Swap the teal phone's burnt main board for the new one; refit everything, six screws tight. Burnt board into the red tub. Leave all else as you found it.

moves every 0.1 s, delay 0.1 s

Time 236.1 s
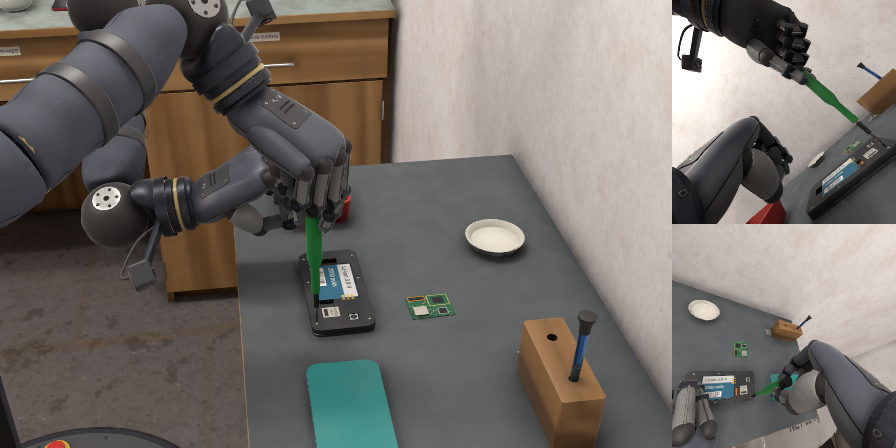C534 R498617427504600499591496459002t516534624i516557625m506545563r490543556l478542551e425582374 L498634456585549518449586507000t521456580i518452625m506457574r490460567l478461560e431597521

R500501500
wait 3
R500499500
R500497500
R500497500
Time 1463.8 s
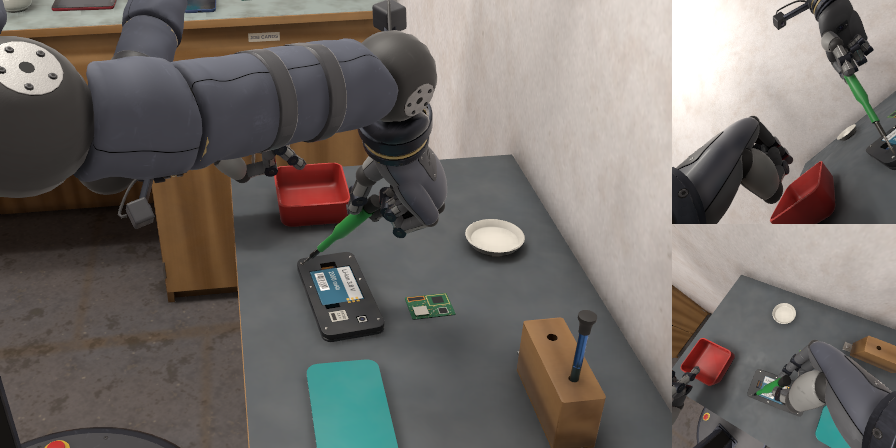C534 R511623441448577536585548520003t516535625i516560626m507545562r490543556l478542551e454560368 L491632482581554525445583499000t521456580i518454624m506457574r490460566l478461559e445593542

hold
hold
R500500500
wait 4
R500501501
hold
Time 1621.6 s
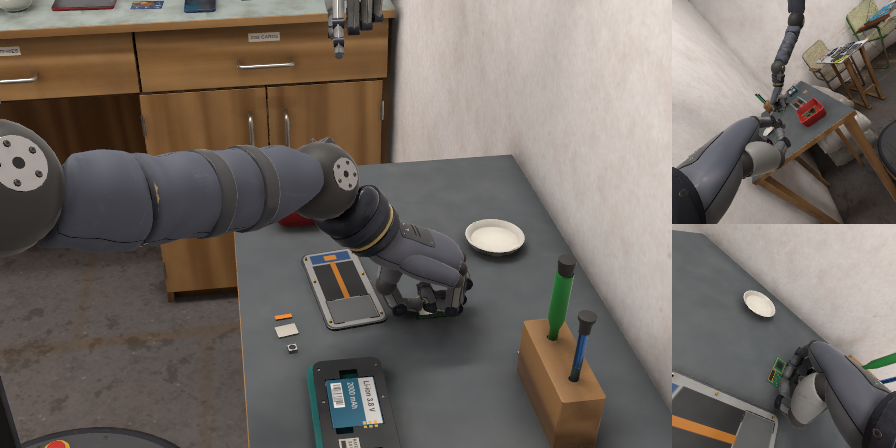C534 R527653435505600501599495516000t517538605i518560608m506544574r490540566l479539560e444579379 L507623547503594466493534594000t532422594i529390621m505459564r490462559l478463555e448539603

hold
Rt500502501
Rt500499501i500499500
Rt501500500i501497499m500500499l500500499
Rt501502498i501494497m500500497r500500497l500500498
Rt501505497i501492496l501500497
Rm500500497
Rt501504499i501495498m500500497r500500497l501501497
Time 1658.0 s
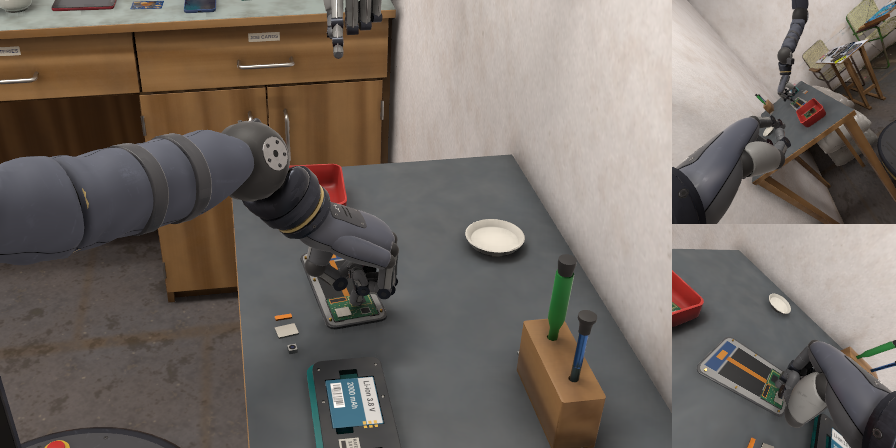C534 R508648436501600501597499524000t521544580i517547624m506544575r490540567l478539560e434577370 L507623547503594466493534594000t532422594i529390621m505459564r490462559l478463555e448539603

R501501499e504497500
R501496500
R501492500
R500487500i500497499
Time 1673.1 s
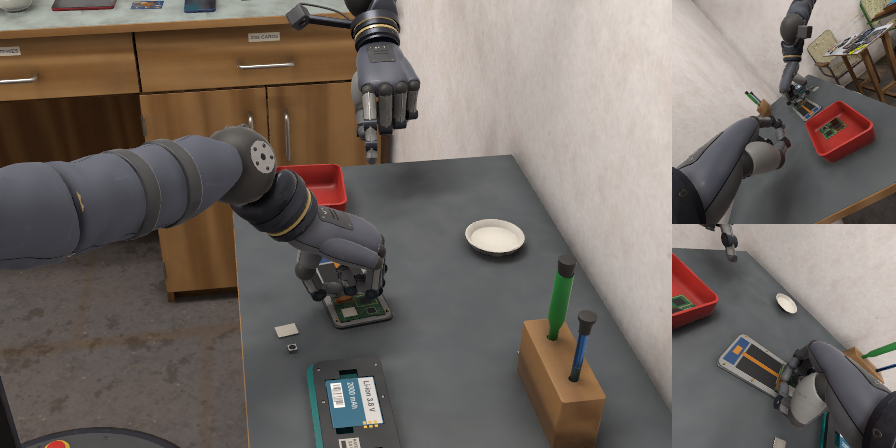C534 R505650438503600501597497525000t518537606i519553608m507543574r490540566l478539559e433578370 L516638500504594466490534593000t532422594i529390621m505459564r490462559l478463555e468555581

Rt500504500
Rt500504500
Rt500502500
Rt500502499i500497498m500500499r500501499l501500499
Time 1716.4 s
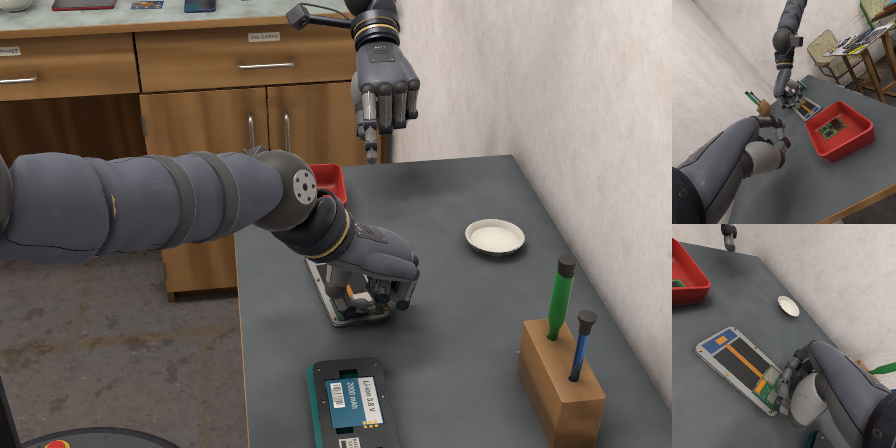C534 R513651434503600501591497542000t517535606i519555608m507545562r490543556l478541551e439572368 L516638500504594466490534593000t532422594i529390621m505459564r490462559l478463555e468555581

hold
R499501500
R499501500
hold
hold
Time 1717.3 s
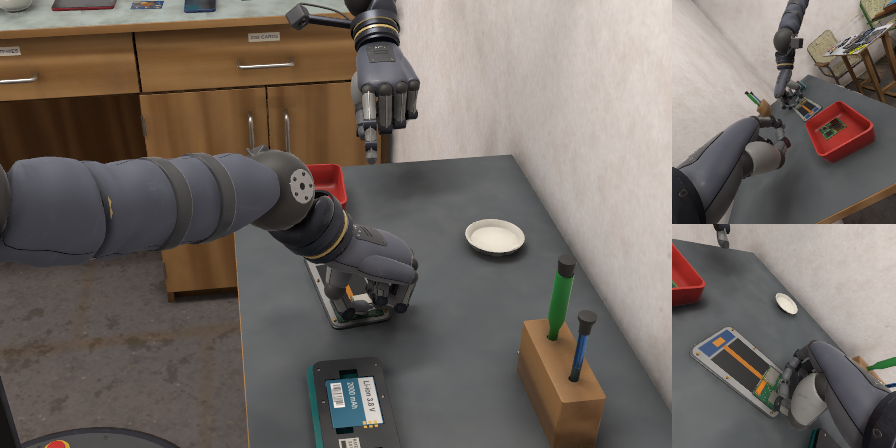C534 R513652434503600501593497537000t517535606i519555608m507545562r490543556l478541551e438574369 L516638500504594466490534593000t532422594i529390621m505459564r490462559l478463555e468555581

R500501500500509500500e497506505
R500501500500508500500
R500501500500505500500
hold
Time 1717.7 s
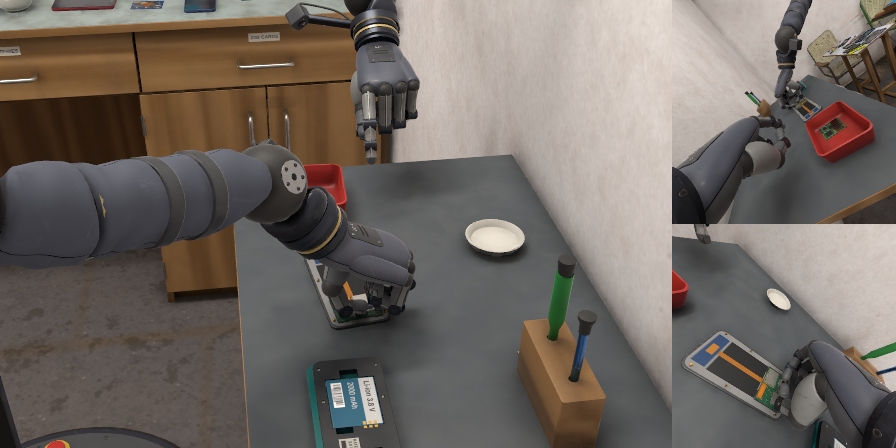C534 R512652434503600501597497526000t516535606i519555608m507545562r490543556l478541551e436576371 L516638500504594466490534593000t532422594i529390621m505459564r490462559l478463555e468555581

hold
R500501500499504500500
R500501500499508500500
R499501500500509500500
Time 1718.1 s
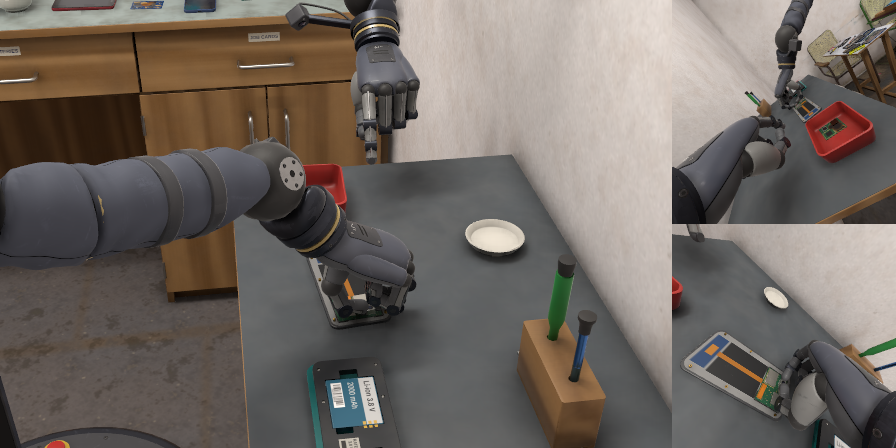C534 R513652434503600500598497521000t516535606i519555608m507545562r490543556l478541551e436577371 L516638500504594466490534593000t532422594i529390621m505459564r490462559l478463555e468555581

R499501500500509500500
R500501500500509500500
R500501500500508500500
R500501500500505500500t503506497l500501500
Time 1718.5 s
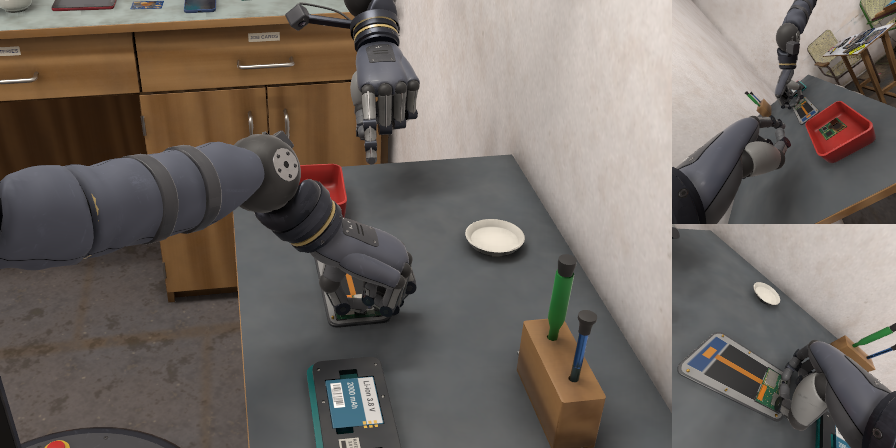C534 R512652433503600500600497507000t516535606i519555608m507545562r490543556l478541551e434581375 L516638500504594466490534593000t532422594i529390621m505459564r490462559l478463555e468555581

hold
hold
hold
hold
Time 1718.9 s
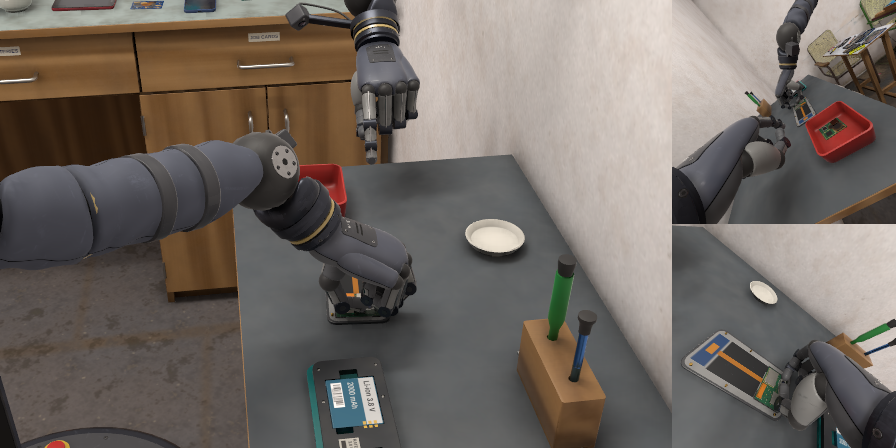C534 R512652434503600500600497506000t517535606i519555608m507545562r490543556l478542551e433581375 L516638500504594466490534593000t532422594i529390621m505459564r490462559l478463555e468555581

L500504484500503500500
L500508468500506500500
L500510461500507500500
L500509462500507500500
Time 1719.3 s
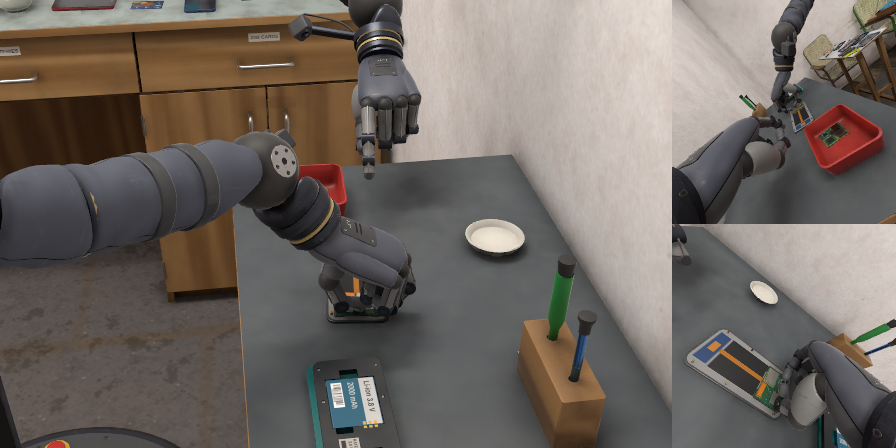C534 R512652434503600500600497506000t517535606i519555608m507545562r490543556l478542551e433581375 L516640491502594466496535594000t532422594i529390621m505459564r490462559l478463555e470557576

L499509462500507500500
L499509462500507500500
L499510462500507499500
L499510464500507499500
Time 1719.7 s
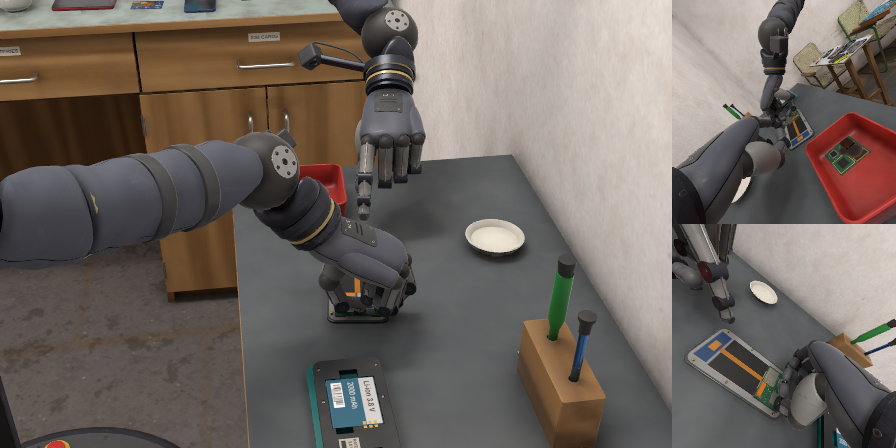C534 R512652434503600500600497506000t517535606i519555608m507545562r490543556l478542551e433581375 L515644475498594465506535594000t532422594i529390621m505459564r490462559l478463555e476562563

L498514470501505500500
L498518478501503500500
L498519487
L498517493
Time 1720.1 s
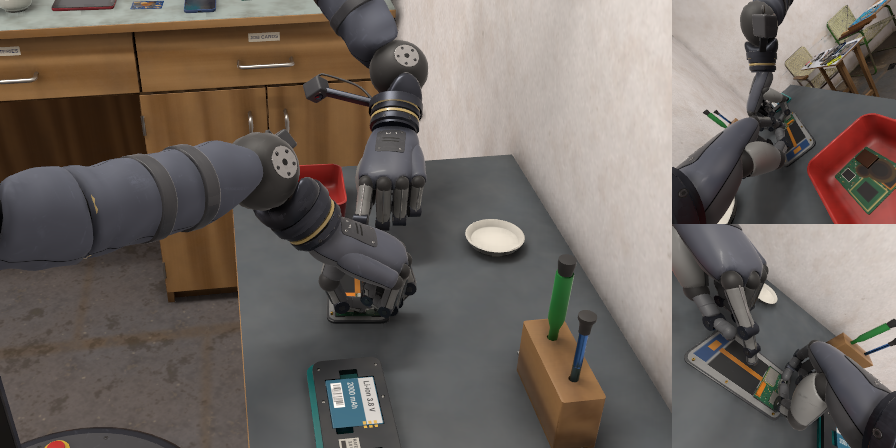C534 R512652434503600500600497506000t517535606i519555608m507545562r490543556l478542551e433581375 L514651463496594467512534593000t532422594i529390621m505459564r490462559l478463555e478566548

L499513498
L499509499
L500505500
L500502500500500500500
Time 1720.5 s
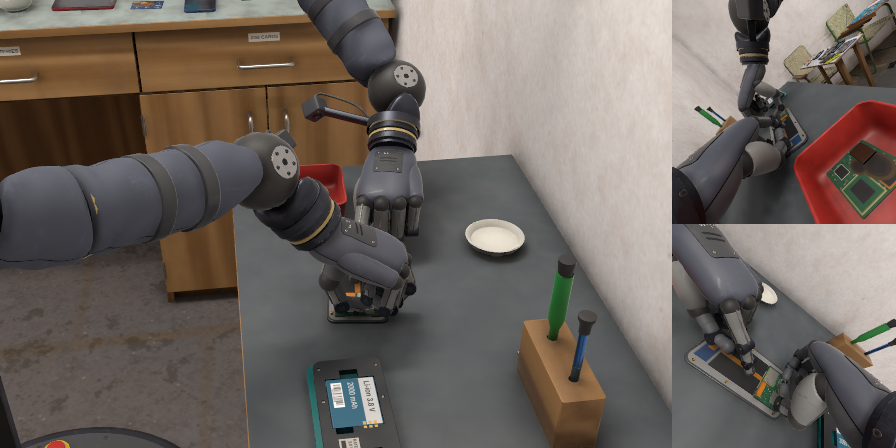C534 R512652434503600500600497506000t517535606i519555608m507545562r490543556l478542551e433581375 L514655462496594466512534593000t532422594i529389621m505459564r490462559l478463555e476570542

hold
Li499502501
Rt502507497i502493496m500500501 Li499503501
Rt502511495i502489494r500499501l501499500 L500502500
Rt502513494i502488493
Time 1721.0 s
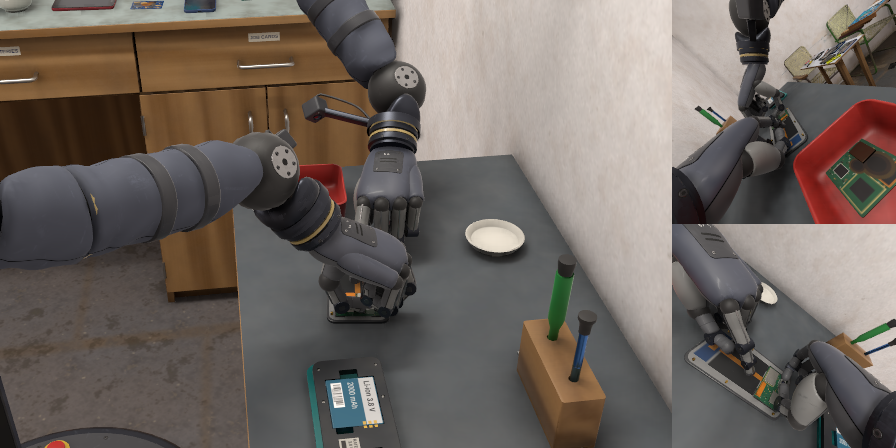C534 R512652434503600500600497506000t517535606i519555608m507545563r490543556l478542551e433581375 L514655462496594466512535593000t532422594i529389621m505459564r490462559l478463555e476571542

Ri501488492 L500503500i499503501
Rt501513493i500487492r500501499
Ri501487492m500500499l500501500
Li500504501
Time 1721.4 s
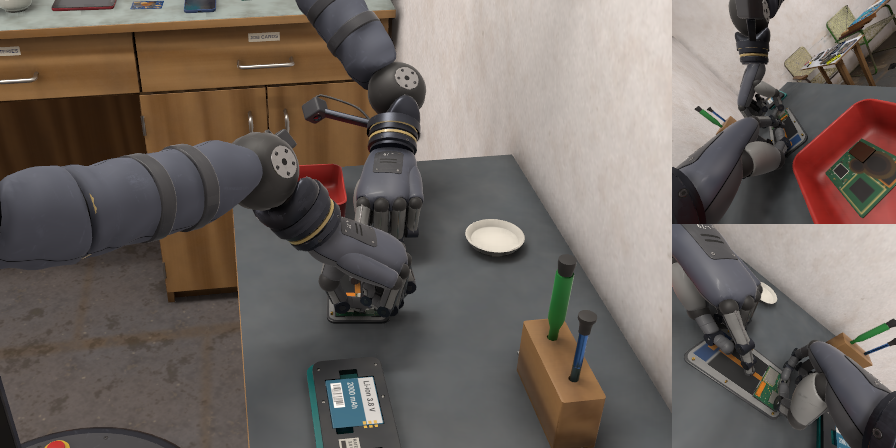C534 R512652434503600500600497506000t517535606i519555609m507545563r490543556l478541551e433581375 L514655462496594465512535593000t532422594i529389621m505459564r490462559l478463555e476571541

R500501499
Li500504502
Li499505502
R500501499500503500500
R500501499500506500500
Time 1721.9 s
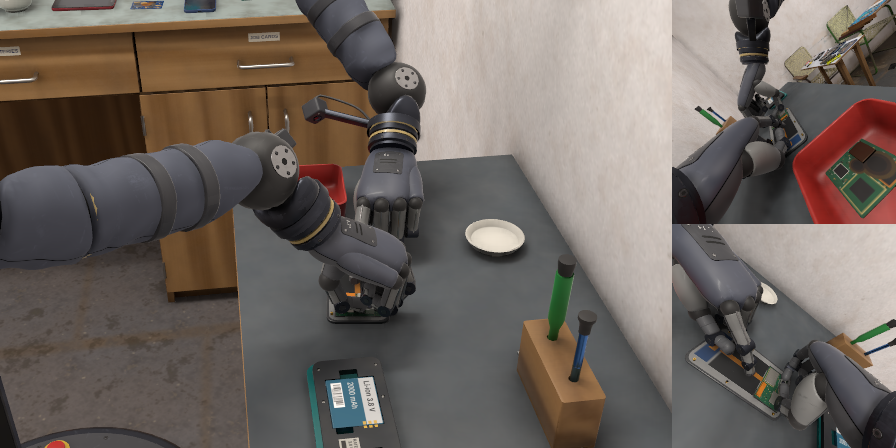C534 R512652434503600500600497506000t517535606i519555609m507545562r490544556l478542551e433581375 L514656462496594465512535593000t532422594i529389621m505459564r490462559l478463555e476571541

R500501499500507500500
R500501499500507500500
R500501500500507500500 Li500505502
R500501500500507500500 Li500506502
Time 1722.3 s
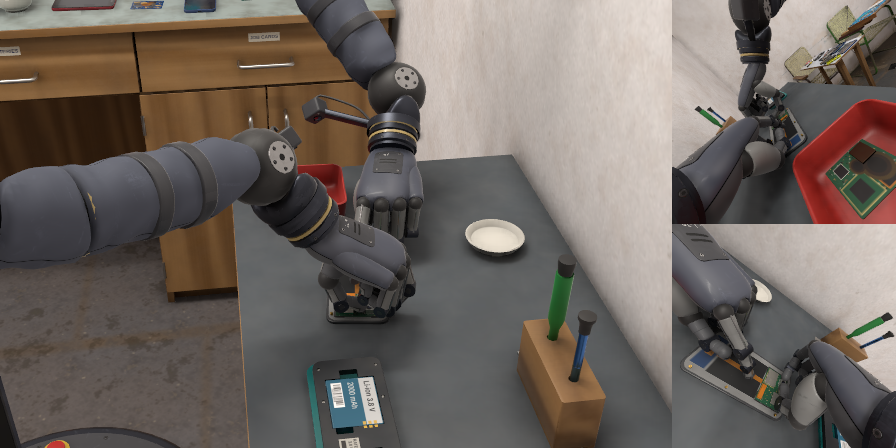C534 R512652433503600500600497495000t516535606i519555609m507545562r490544556l478542551e432584378 L514655462496594465512535593000t532422594i529389621m505459564r490462559l478463555e476571541

R500501500500505501500
Li499506503
hold
hold
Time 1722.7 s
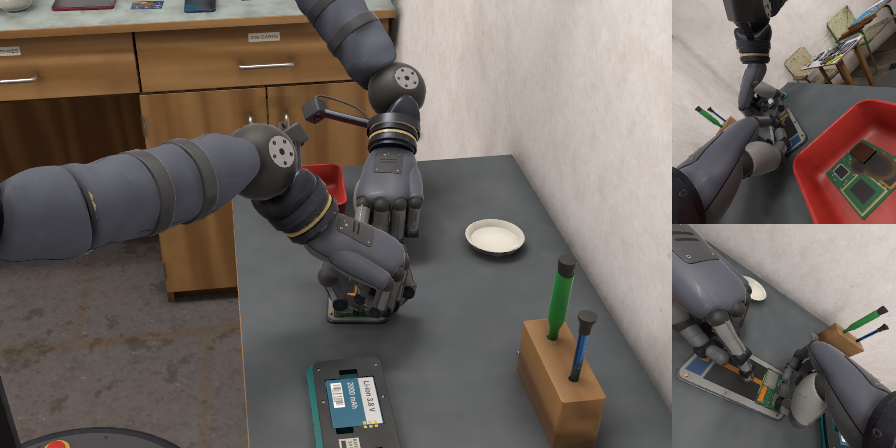C534 R512652433502600500599498490000t516535606i519555609m507545562r490544556l478542551e432584379 L514655462496594465512535593000t532422594i529389621m505459564r490462559l478463555e476571541

R500501500500504500500 Li499505502
R500501500500507500500 Li499506502
R500501500500506500500
Rt505513493i503487491
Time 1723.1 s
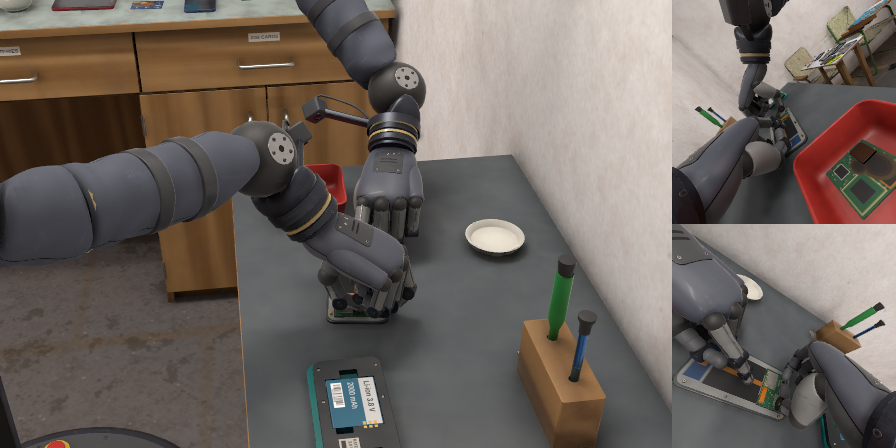C534 R512652434502600500599498484000t516535606i519555609m507545562r490544556l478542551e432585380 L514655462496594465512535593000t532422594i529390622m505459564r490462559l478463555e476571541

hold
Li500504501
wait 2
Rt503507497i502493496 Li500506501
Rt500501500i500499500 Li499506502
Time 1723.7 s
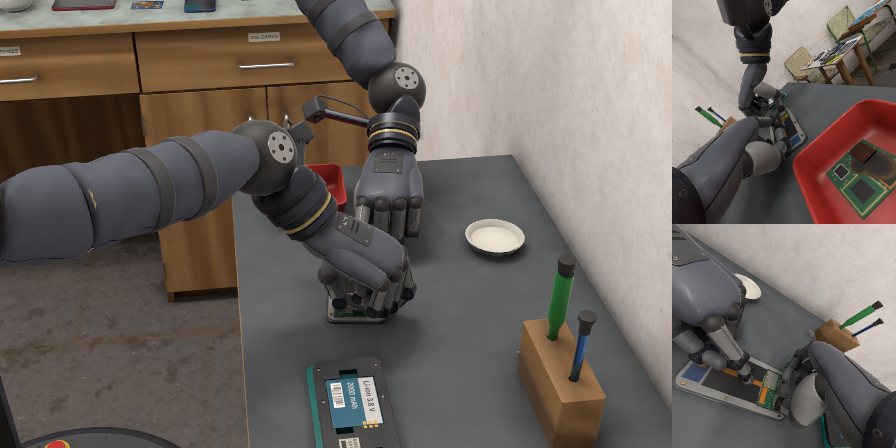C534 R512652433502600500599498483000t516535606i519555609m507545562r490544556l478542551e432586381 L514655462496594465512535593000t532422594i529389621m505459564r490462559l478463555e476571541

Rt500498500i499502500
Rt500497500i499503500 Li499506502
Rt500495500i499504500
R501500500
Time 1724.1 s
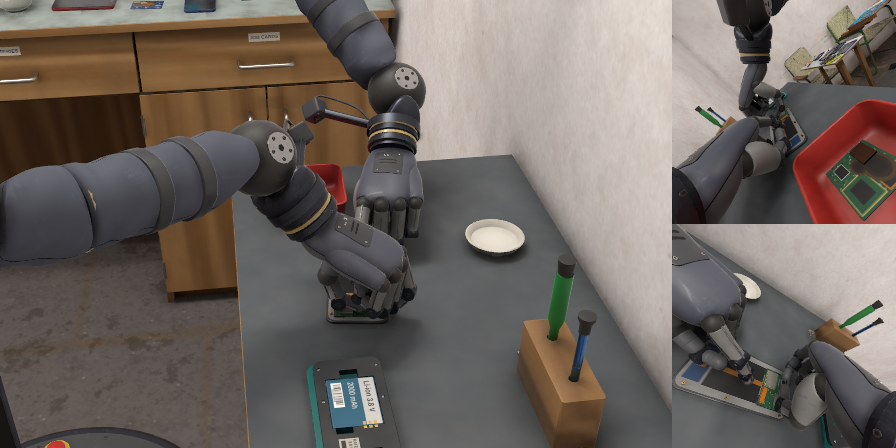C534 R512652433502600500598498483002t516533606i518556609m507545562r490544556l478542551e431586381 L514655462496594465512535593000t532422594i529390621m505459564r490462559l478463555e476571541

Ri499503500
Li499506502
Rt500498501i499503501 Li499507503
Rt500498501
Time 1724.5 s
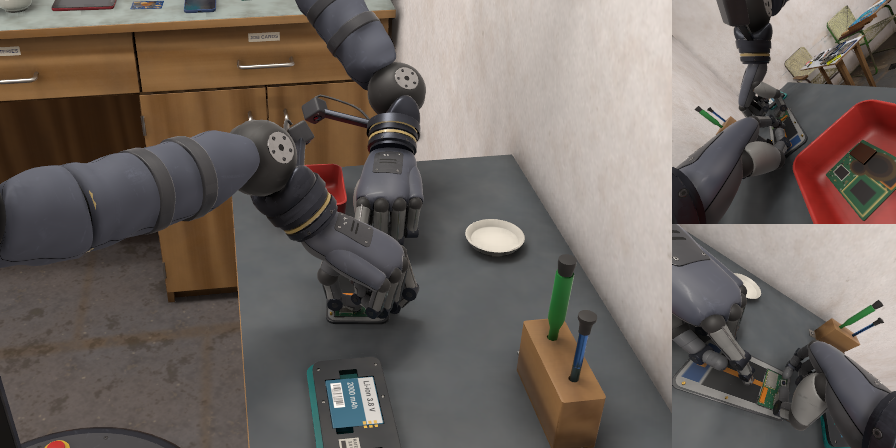C534 R512652433502600500598498483006t516531606i518559608m507545562r490544556l478542551e432586381 L514655462496594465512535593000t532422594i529390621m505459564r490462559l478463555e476571541

Ri499502501
hold
Ri500502500 Li500506502
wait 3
R500498500i500500501
R500496500500499500500
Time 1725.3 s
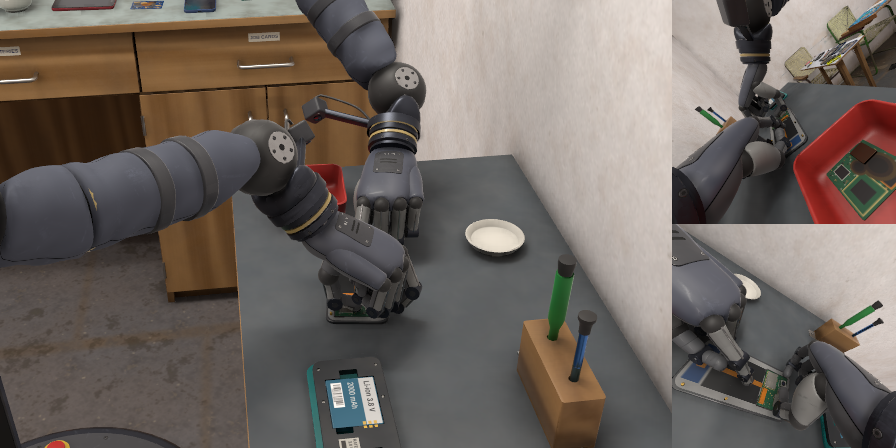C534 R512652433502600500598498483008t516530606i518561608m507545562r490544556l478542551e432586381 L514655462496594465512535593000t532422594i529390621m505459564r490462559l478463555e476571541

R500493500500496500500t501500500i500501500m500499502r500499501l500499501
R500492500500492500500t501504500i500500499m500499506r500500503l500500503
R501492499500489500500r500499505l500499504e505489486 Li499506502
R501492500500488500500t501503499m500500506r500496505l501498506
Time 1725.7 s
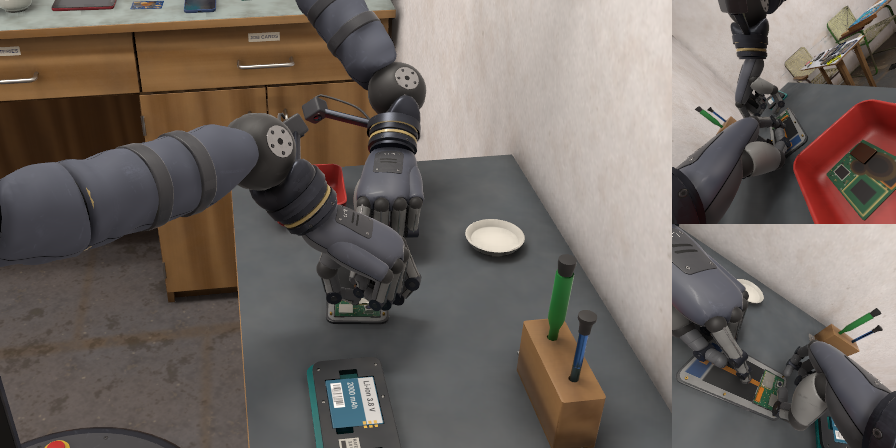C534 R512649434502600500600498491007t516531607i518561609m507544566r490543558l478542553e432584378 L514655462496594465512535593000t532422594i529390621m505459564r490462559l478463555e476571541

R501495500500492500500m499500506r500498506
Rr500500503l500499502
Rt501500500m500499503r500501503l500500502
Rm500500502r500500502 Li499506502
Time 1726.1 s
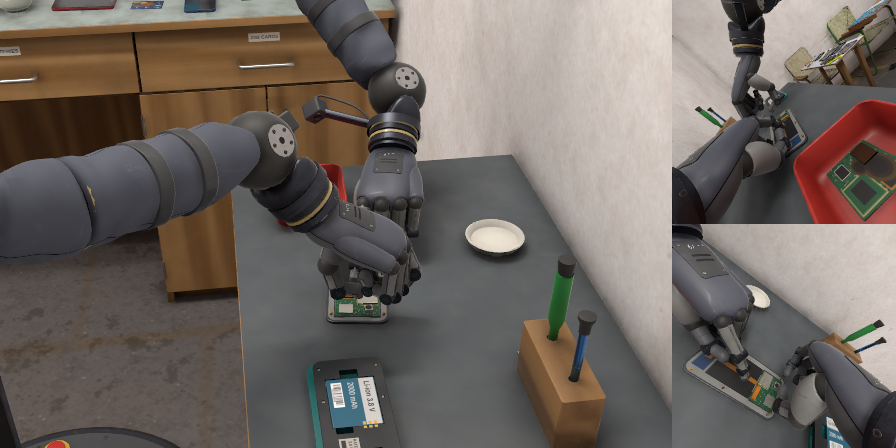C534 R512647433502600500600498500004t517533606i518561608m506544573r490541564l478540557e433581375 L514655462496594465512535593000t532422594i529390621m505459564r490462559l478463555e476571541

hold
hold
Rl501499501
R501500500
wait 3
R500503499500496500500t500499500i500501499
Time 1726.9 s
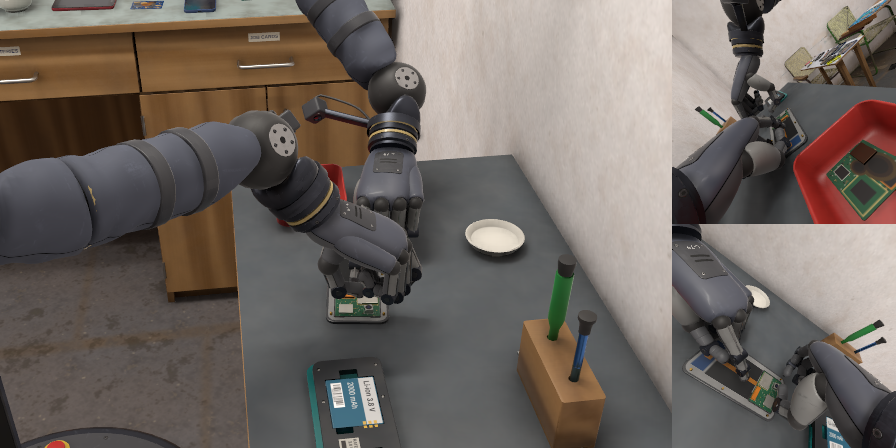C534 R512647433502600500600498500004t518533606i518561608m506543574r490541566l479539560e433581375 L514655462496594465512535593000t532422594i529390621m505459564r490462559l478463555e476571541

R500505499500493500500
R500505499500492500500
R500505500500492500500
R500503499500495500500
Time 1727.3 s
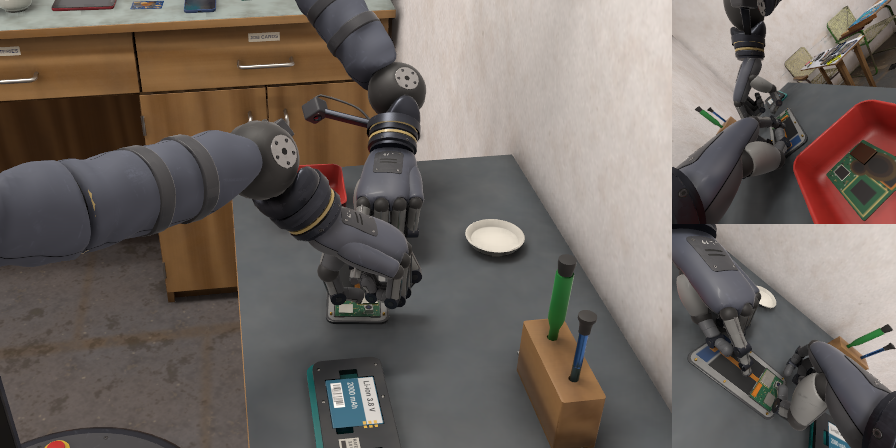C534 R512649433502600500599498510006t518532606i518562607m506544574r490541566l479539560e434580373 L514655462496594465512535593000t532422594i529390621m505459564r490462559l478463555e476571541

hold
hold
hold
R500503501 Li499506501
R500505502
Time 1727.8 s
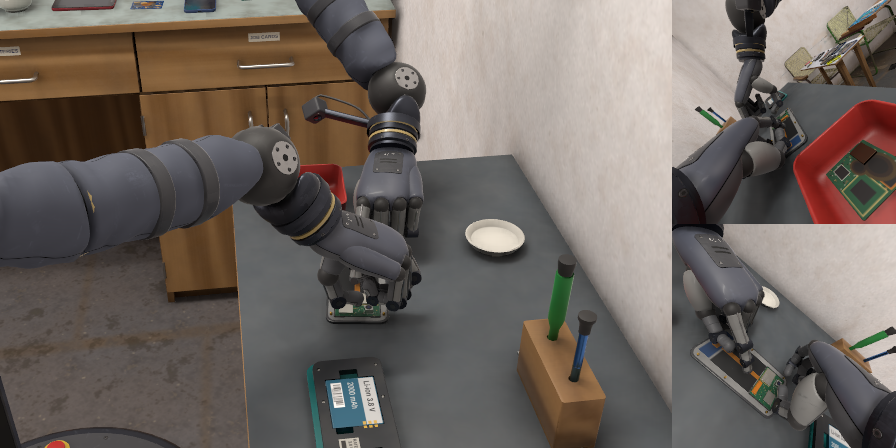C534 R512650433503600500599497513006t518532606i518562607m506544574r490541566l479539560e434579373 L514655462496594465512535593000t532422594i529390621m505459564r490462559l478463555e476571541

R500506502
R500505500 Li499506502
R500504500 Li499505502
R501503500
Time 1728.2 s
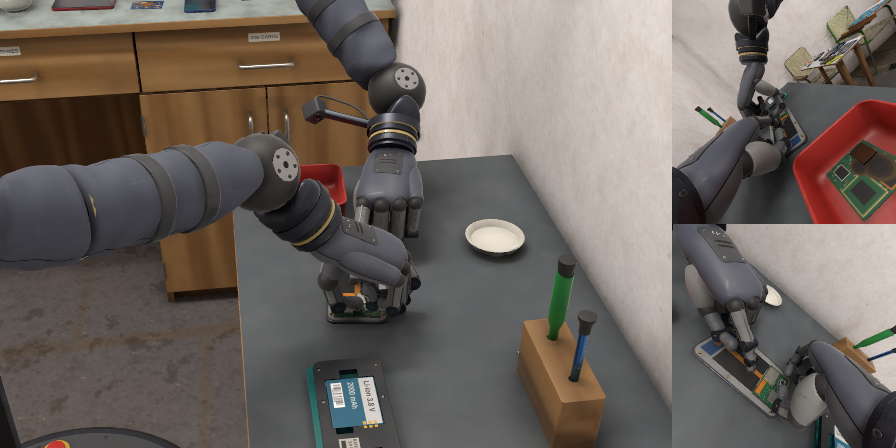C534 R512652433502600500599498513006t518532606i518562607m506544574r490541566l479539560e434580373 L514655462496594465512535593000t532422594i529390621m505459564r490462559l478463555e476571541

R501502500 L501503502i499506503
R500501500 Li499507503
hold
Rt500499501
Rt500503501i500496501
R501501500t500504501
